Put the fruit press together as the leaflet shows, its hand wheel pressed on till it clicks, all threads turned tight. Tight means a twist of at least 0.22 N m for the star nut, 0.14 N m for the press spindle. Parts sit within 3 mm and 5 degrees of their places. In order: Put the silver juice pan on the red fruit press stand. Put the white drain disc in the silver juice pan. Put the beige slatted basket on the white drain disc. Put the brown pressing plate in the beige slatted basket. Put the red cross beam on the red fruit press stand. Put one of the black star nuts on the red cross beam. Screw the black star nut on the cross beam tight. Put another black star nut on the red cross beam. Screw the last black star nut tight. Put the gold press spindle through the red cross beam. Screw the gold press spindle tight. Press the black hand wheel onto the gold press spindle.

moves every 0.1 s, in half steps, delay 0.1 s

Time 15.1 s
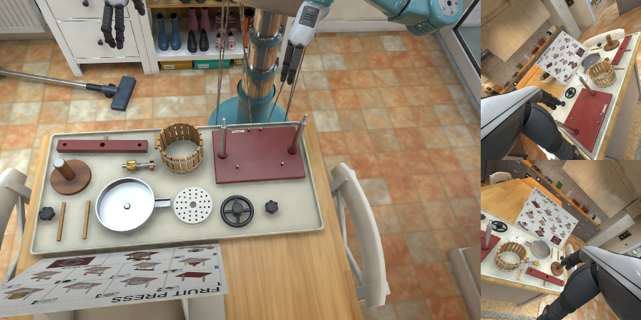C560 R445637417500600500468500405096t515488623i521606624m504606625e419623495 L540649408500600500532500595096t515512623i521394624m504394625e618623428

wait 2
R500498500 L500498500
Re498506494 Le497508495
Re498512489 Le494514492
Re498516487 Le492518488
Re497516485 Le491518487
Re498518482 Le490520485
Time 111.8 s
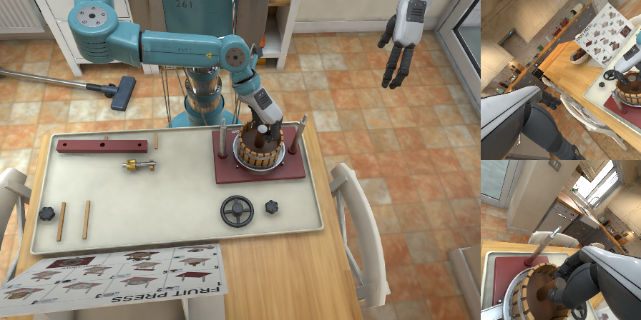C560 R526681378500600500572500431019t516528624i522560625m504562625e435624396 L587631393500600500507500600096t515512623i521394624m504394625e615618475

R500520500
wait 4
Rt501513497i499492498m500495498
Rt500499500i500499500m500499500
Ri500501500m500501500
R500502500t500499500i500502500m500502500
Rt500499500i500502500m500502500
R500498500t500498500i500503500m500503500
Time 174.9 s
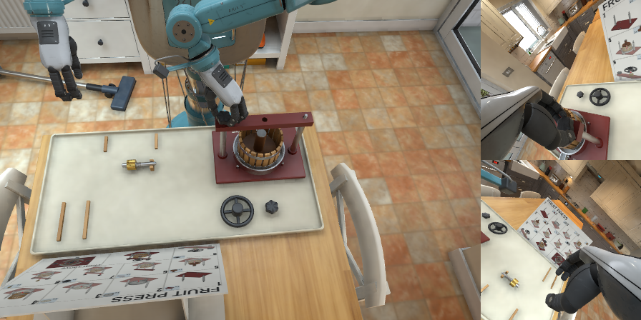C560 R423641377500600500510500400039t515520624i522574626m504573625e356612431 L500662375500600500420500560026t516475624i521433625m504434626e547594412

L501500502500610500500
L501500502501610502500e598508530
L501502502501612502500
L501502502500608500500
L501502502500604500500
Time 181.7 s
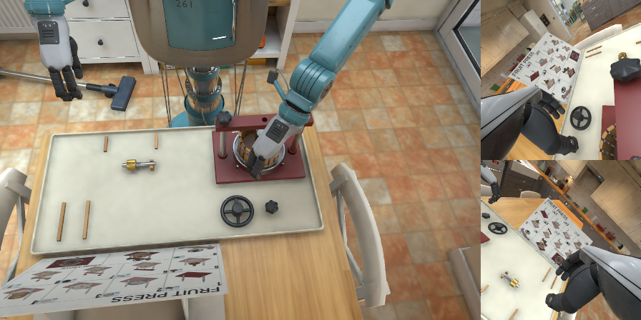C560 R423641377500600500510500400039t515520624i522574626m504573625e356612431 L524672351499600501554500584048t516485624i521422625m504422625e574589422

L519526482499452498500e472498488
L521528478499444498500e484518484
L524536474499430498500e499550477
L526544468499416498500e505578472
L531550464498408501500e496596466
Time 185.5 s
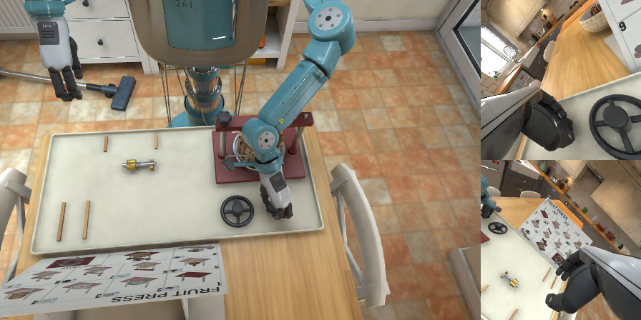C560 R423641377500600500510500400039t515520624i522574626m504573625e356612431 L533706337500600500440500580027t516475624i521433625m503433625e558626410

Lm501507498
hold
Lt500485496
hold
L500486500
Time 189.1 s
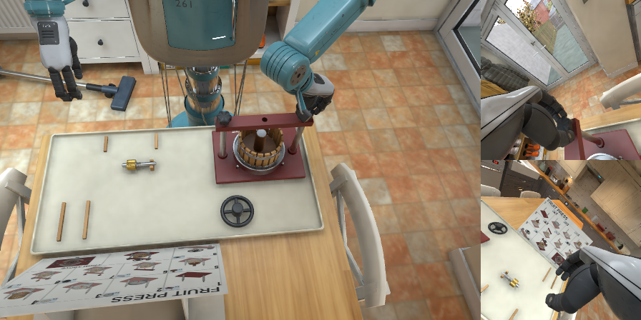C560 R423641377500600500510500400039t515520624i522574626m504573625e356612431 L550661380499600502415501447026t516474624i522434625m504433625e569590419

hold
L500502500500512500500
L500502500500530500500
L500502500500564500500
L500502500500596500500e531476527
L500502500500612500500
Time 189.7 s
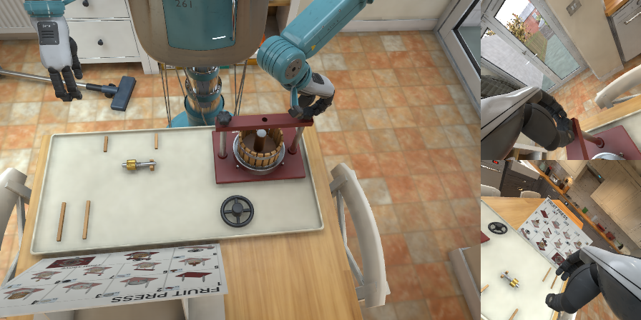C560 R423641376500600500510500400039t515520624i522574626m504573625e356612431 L550661380500600502405501467026t515474624i521434625m504433625e571589421

L500502500500616500500e556480547
L501504502500618500500
L501504502500618500500e588522561
L501504502502616499500
L502504503500616500500e595552578
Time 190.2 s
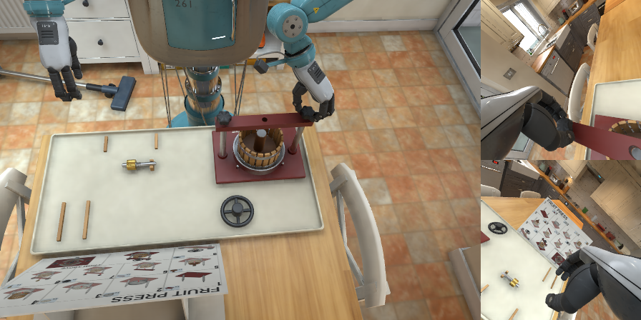C560 R423641377500600500510500400039t515520624i522574626m504573625e356612431 L550661380502600501423500564026t515475624i521434624m504434625e587586433

L502504503500616500500
L504504502500614500500
L506504501500606500500
L506504501500594500500
L506504501500588500500
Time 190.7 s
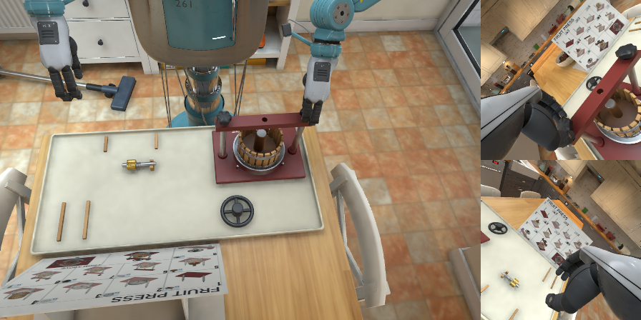C560 R423641377500600500510500400039t515520624i522574626m504573625e356612431 L549661380503600500514500599026t516475624i521434624m504434625e606598452

L507504500501584502500e513532513
L506504498499582503500e509548496
Re502504499 L506504498498586501500e504558481
L508504497500592500500
L508504497500598500500
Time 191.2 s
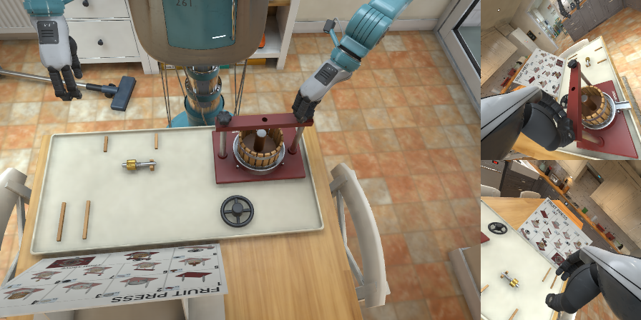C560 R423641377500600500510500400039t515520624i522574626m504573625e356612431 L550661381502600498579500562026t517474624i521434624m505434625e609608454

L507504495500606500500
L507504495500612500500
L507504495500616500500
L505504494502616499500
L504504495502618499500e420490419
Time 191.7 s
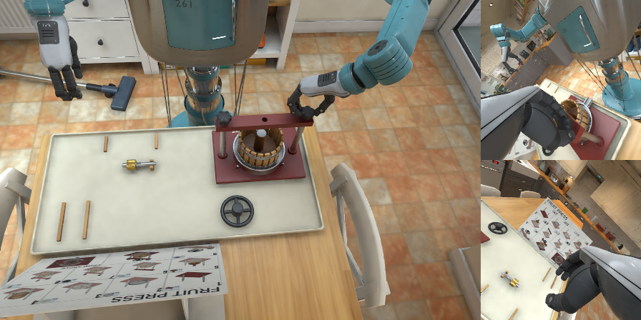C560 R423641377500600500510500400039t515520624i522574626m504573625e356613431 L550661381499600497596500472026t517474624i521433625m505433625e600613437

L503504493502618499500t497479494i500513497m500511496
L503504493501616497500e421484440
L501504494501616497500e426472451
L499504496499616498500e435450465
L499502496502606499500e449452482
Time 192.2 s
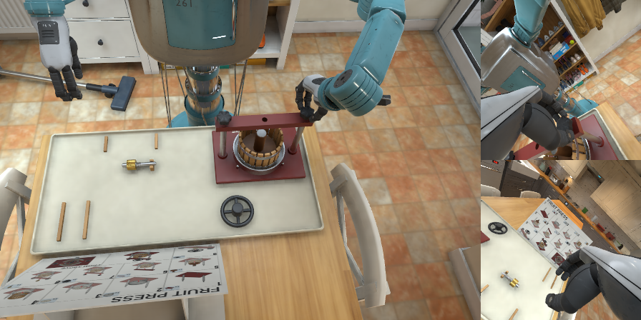C560 R423641377500600500510500400039t515520624i522574626m504573625e356612431 L551661381497600499524500403026t515474624i521433625m504433625e580609420

L499502496502566499500
L499502498500526500500
L499502498
hold
Lt501479494i499511497
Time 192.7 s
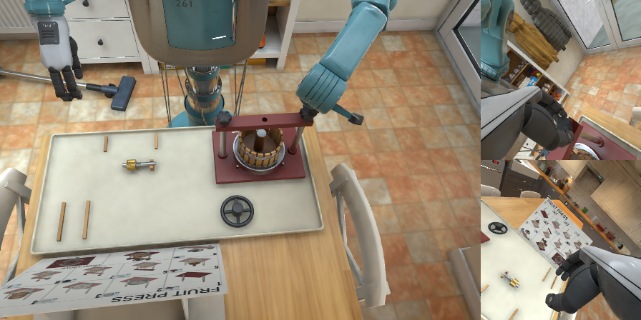C560 R423641377500600500510500400039t515520624i522574626m504573625e356612431 L551661380497600501474500403026t514474624i521434625m504433625e574603417

Lt500490498i500505499m500505498
L499504498500498500500t500501500i501500500m500500501
L499504498500492500500i500499500m500499500
L499502498500488500500t500502500i500498500m500499500
Re499500498 L500502500500460500500t500502500i499498500m500498499e508500504
L498502501500418500500t500503500i500497500m500497500
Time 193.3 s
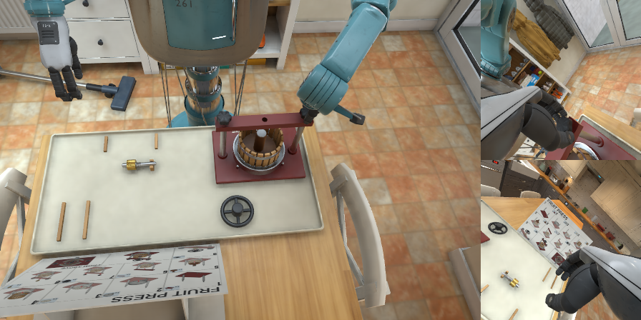C560 R423641377500600500510500400039t515520624i522574626m504573625e356612431 L551661380498600501478500402030t514476624i522432625m504430626e574604417

L501500502500390500500t500504500i500495500m500495500
Re499500498 L501500502500380500500i499495500m500497500e564502541
L499500503500380500500t501502500i499497500
L498498504498380501500e581492568
L498498501499380503500i500501500
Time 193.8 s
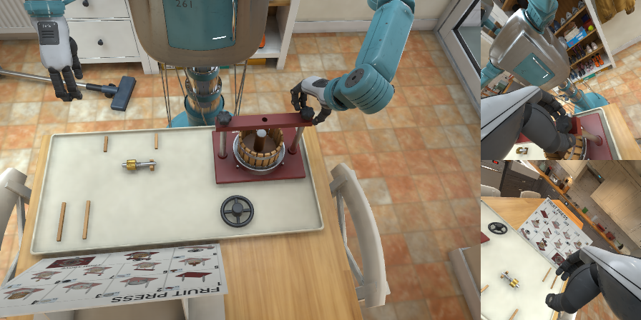C560 R423641376500600500510500400039t515520624i522574626m504573625e356612431 L551661380499600499564499423039t514480624i521426625m504426625e586605425

L498500501499380503500e576490591
L498500501498382501500
L497500502498384501500
L496498501498392501500
L497498499497406502500
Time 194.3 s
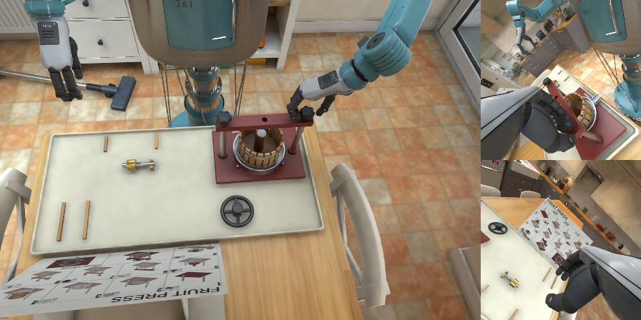C560 R423641377500600500510500400039t515520624i522574626m504573625e356613431 L551661380502600498598499520039t515480624i521426625m504426625e604602446

L497498499497416502500
L498500501499422503500e506482527
L498500501501426502500e505496514
L499500498500426500500e506514501
L499500498500422500500e501522487
